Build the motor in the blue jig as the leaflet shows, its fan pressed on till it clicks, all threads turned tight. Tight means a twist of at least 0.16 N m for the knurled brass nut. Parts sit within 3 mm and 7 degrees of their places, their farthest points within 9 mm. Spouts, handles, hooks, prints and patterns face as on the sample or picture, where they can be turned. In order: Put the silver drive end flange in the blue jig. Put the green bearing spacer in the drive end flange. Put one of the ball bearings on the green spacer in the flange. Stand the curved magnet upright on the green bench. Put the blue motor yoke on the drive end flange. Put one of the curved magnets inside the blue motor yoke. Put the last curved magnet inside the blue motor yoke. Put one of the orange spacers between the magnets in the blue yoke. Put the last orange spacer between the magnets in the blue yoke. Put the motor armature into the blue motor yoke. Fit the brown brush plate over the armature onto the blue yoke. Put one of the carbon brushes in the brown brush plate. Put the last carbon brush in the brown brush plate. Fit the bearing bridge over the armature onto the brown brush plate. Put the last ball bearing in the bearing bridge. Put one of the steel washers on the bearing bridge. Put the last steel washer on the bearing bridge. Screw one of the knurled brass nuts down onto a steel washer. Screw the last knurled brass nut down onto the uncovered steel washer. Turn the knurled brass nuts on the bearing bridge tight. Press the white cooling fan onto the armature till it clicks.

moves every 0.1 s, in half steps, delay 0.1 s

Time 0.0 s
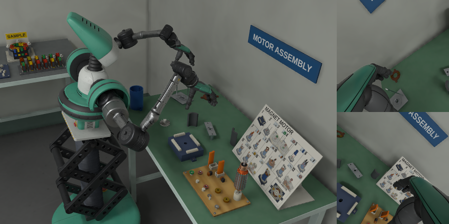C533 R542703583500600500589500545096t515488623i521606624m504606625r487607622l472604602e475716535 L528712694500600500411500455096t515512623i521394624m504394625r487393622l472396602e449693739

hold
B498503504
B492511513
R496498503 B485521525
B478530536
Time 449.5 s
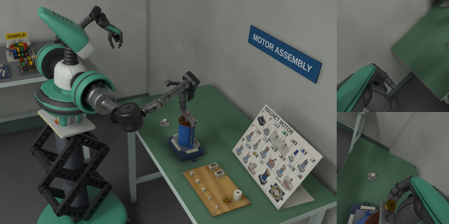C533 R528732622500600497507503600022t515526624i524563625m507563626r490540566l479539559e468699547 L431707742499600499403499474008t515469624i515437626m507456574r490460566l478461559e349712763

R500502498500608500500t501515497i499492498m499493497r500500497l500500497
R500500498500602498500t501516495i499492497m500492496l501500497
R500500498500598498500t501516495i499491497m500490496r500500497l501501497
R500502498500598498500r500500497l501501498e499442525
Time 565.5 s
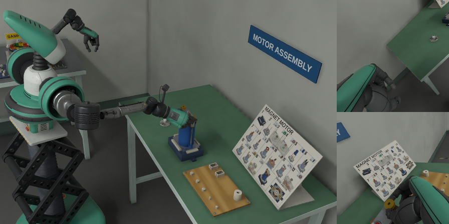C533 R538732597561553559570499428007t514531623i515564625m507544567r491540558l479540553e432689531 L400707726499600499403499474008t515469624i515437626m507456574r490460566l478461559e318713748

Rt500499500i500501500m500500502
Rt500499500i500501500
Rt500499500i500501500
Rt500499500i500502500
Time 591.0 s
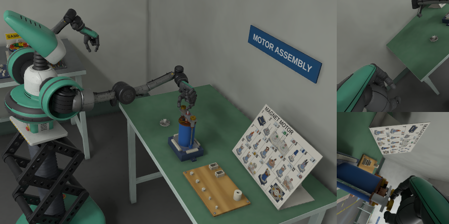C533 R528735622461532414591501459018t515523624i515569625m507544565r490543557l479541551e454720629 L400707726499600499403499474008t515469624i515437626m507456574r490460566l478461559e318713748

Rt500501500m500500506r500497504l500500502
Rt500501500m500499505r500498503l500500502
Rr500499503
R500500502500492500500r500500502
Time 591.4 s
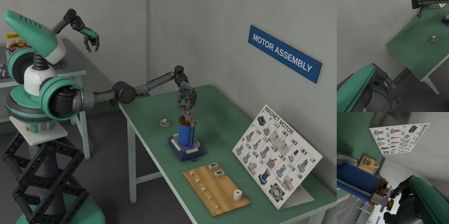C533 R528735622461532414591502459019t515523624i515570625m507544573r490539563l478540556e454719629 L400707726499600499403499474008t515469624i515437626m507456574r490460566l478461559e318713748

R496500503500480500500r500500502l501500502
R494500499500472500500r500501502
R494500499500470500500
R492500500500462500500l500500501
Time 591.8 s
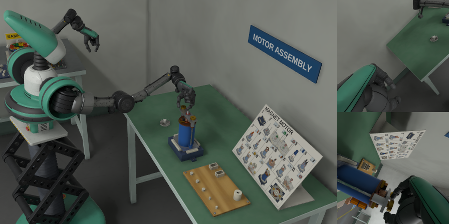C533 R529735623472532410596502471018t515523624i515570625m507543574r490539565l479539558e452734626 L400707726499600499403499474008t515469624i515437626m507456574r490460566l478461559e318713748

R490498500500452498500
R490498500500446498500
R489498498500446498500
R489498496500446498500
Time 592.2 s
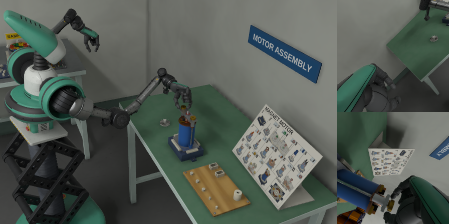C533 R528735623504532405600501505018t515523624i515570625m507543574r490540566l479539559e446752618 L400707726499600499403499474008t515469624i515437626m507456574r490460566l478461559e318713748

R489498496500446500500
R491496496500446500500
R491496496500446498500
R493496495500464498500
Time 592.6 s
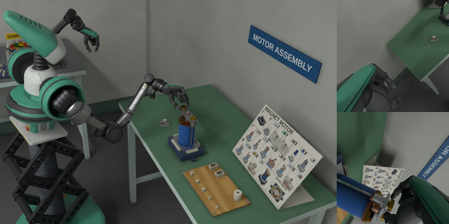C533 R528735623541532415590502544018t515523624i515570625m507543574r490540566l479539559e439765605 L400707726499600499403499474008t515469624i515437626m507456574r490460566l478461559e318713748

R497498496500486500500
hold
hold
R500500502t500501500
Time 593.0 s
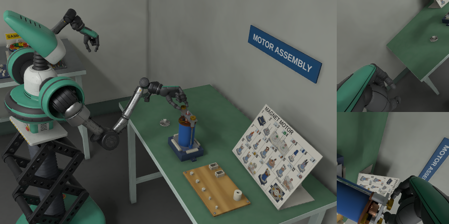C533 R527734623555531423581502559018t515523624i515570625m507543574r490540566l479539559e436768600 L400707726499600499403499474008t515469624i515437626m507456574r490460566l478461559e318713748

R500500502t500504500i500496500
Rt500504500
Rt500504500i500496500
Rt500504500i500496500
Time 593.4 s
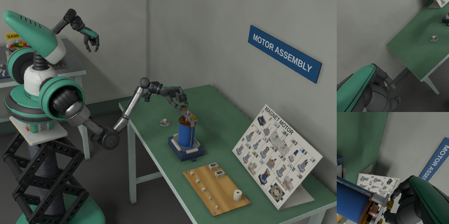C533 R528734623555531423581502558014t515526624i515567625m507543574r490540566l479539559e436768600 L400707726499600499403499474008t515469624i515437626m507456574r490460566l478461559e318713748

R500500500t500499500i500496500
Ri500496500
Rt501516496i502486496m500500499r500500499l500500499
R500500500t503532488i505471487m500500497r500500497l500500497
Rt506543479i508461477l501500497
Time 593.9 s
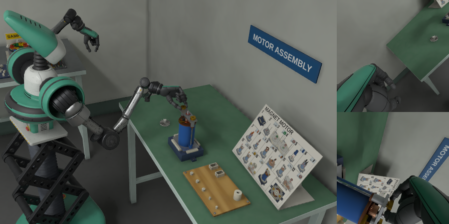C533 R528734623555531423581502558011t515527624i515563625m507543574r490540566l479539559e436768600 L400707726499600499403499474008t515469624i515437626m507456574r490460566l478461559e318713748

Rm500500497r500500497
Rt506542479m500500497r500500497l501501498
R500500500500504500500m500500497l500501498
R504500501500524500500m500500497r500500497l500500498
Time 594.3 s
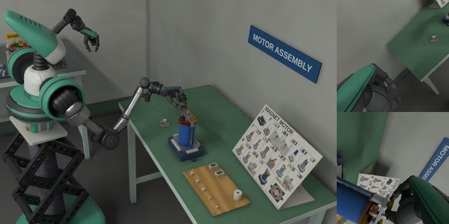C533 R528734623555531423581502558008t515529624i516562625m507543570r490540562l479540556e436768600 L400707726499600499403499474008t515469624i515437626m507456574r490460566l478461559e318713748

R507500503500540500500m500500497r500500497l500500498
R505500503500532500500
Ri508463479m500500497r500501498l500501498
hold
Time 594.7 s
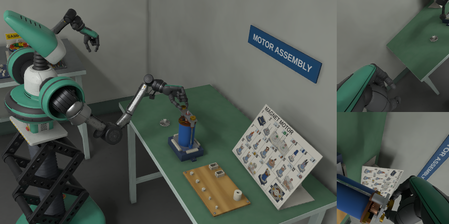C533 R528735623539531413591501541008t514529624i516561624m507543566r491540559l479540553e439764606 L400707726499600499403499474008t515469624i515437626m507456574r490460566l478461559e318713748

hold
R499500506500516502500t507542478m500501499r499501499l500501499
R503500506500530502500
R503500507500536500500
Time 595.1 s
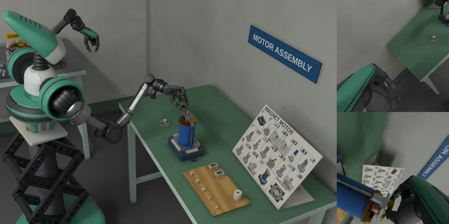C533 R528735623534532411593501536008t514529624i516561624m507544564r490541557l478541551e440763608 L400707726499600499403499474008t515469624i515437626m507456574r490460566l478461559e318713748

R503500507500536500500m500501499r500501499
R502498508500524500500
hold
hold
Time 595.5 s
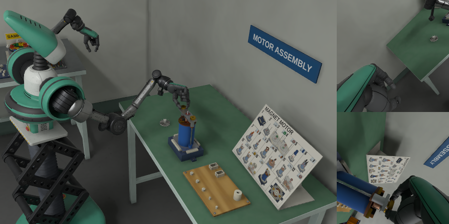C533 R528735623513532406599501514009t514529624i516561624m507545563r490542556l478542551e444756615 L400707726499600499403499474008t515469624i515437626m507456574r490460566l478461559e318713748

hold
R501500504500516500500
R505500503500532502500
R505500503500538502500
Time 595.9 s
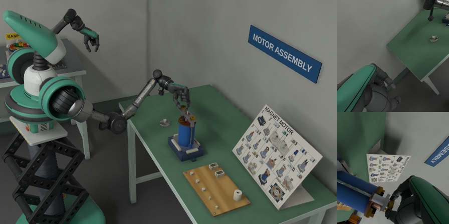C533 R528735623509532406600501510009t513529624i516561624m507545562r490542556l478542551e445754617 L400707726499600499403499474008t515469624i515437626m507456574r490460566l478461559e318713748

R505500503500536500500t509544477i508464480r500501500
R502498502500524500500
hold
hold
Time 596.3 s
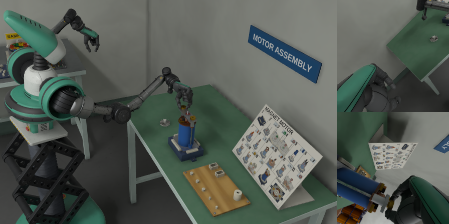C533 R529735623487532406599501487009t514529624i516561624m507545562r490543556l478542551e449744623 L400707726499600499403499474008t515469624i515437626m507456574r490460566l478461559e318713748

R500500502500512500500
R503500504500522500500
R503498507500516500500
R503500507500506502500
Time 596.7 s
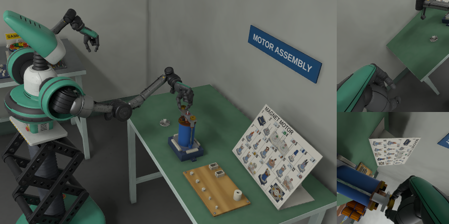C533 R528735622479531407598501478008t514530624i516561624m507545562r490543556l478542551e450740624 L400707726499600500403499474008t515469624i515437626m507456574r490460566l478461559e318713748

hold
hold
Rt506533486i506472487
R502500510t502512497i502490497
Rt500499500i500501500
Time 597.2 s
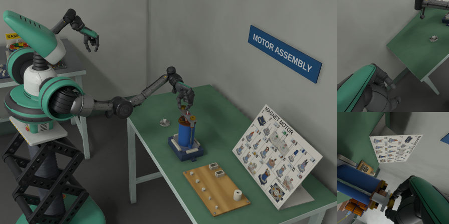C533 R528735622476531408597501475008t514530624i516561624m507545562r490543556l478542551e451738625 L400707726499600500403499474008t515469624i515437626m507456574r490460566l478461559e318713748

Rt500499500i500501500
Rt501499500i500501500
Rt501499499i500501499
Rt501495499i500504499m500499502r500499501l500499501
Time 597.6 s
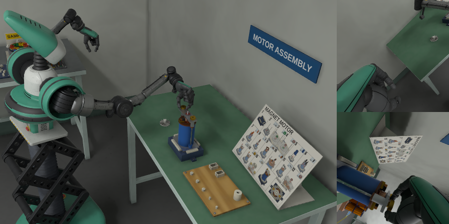C533 R528735623476531408597501476013t514526625i515565625m507545562r490543556l478542551e451737626 L400707726499600499403499474008t515469624i515437626m507456574r490460566l478461559e318713748

Ri500507500m500499506r500500503
Rt500497500i500506501r500500504l501498505
Rt500500501i500502501m499500506r500499503l500499503
Ri500499501m499500506r500497504l501498504
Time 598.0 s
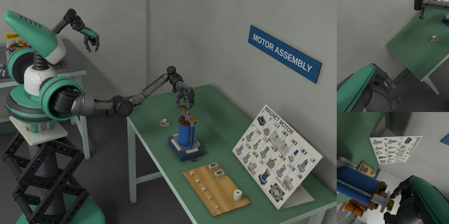C533 R528735623476531408597501476020t515522624i515571625m507544567r490543559l478540553e451737626 L400707726499600499403499474008t515469624i515437626m507456574r490460566l478461559e318713748

Rr500498504l501498503
Rt500501500m500500503r500499505
R500498500500498500500r500500502l500500502
R496498501500482498500r500500502
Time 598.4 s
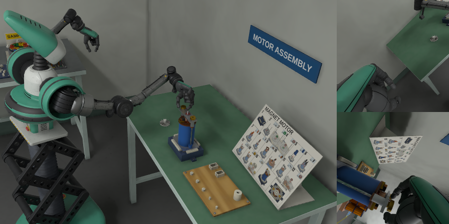C533 R528735623476531408597501476019t515523625i515571626m506544573r490540564l479538557e451737626 L400707726499600499403499474008t515469624i515437626m507456574r490460566l478461559e318713748

R492498500500464498500
R487500498500454498500l500501501
R489498496500452498500
R489500496500454500500
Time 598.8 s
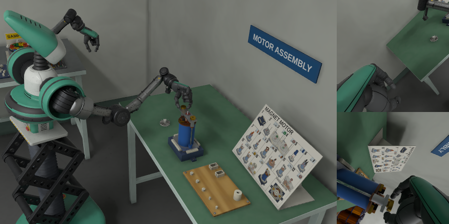C533 R528735623498532405600500498019t515523624i515570626m506544574r490540566l479538559e447750620 L400707726499600499403499474008t515469624i515437626m507456574r490460566l478461559e318713748

R491500496500454500500
R491500496500454500500
R491498498500458500500
R495498497500474500500
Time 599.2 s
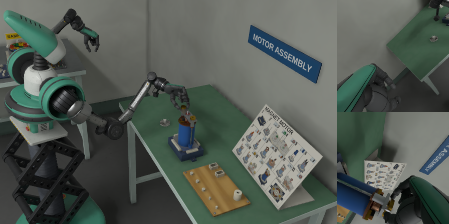C533 R527735623531532410594501533019t515523624i515570626m506544574r490540566l479539559e440762610 L400707726499600499403499474008t515469624i515437626m507456574r490460566l478461559e318713748

hold
R500500500
hold
Rt500503500i500496500
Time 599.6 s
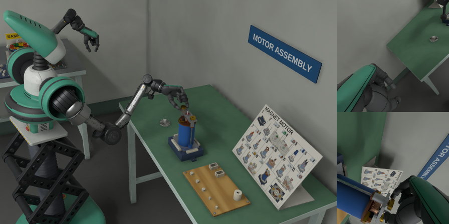C533 R527735623541532415590501544019t515523624i515570626m506544574r490540566l479539559e438765606 L400707726499600499403499474008t515469624i515437626m507456574r490460566l478461559e318713748

R500498502t500505500i500494500
R501498504t500505500i500494500
R501498504t500505500i500493500
Rt500505500i500498499
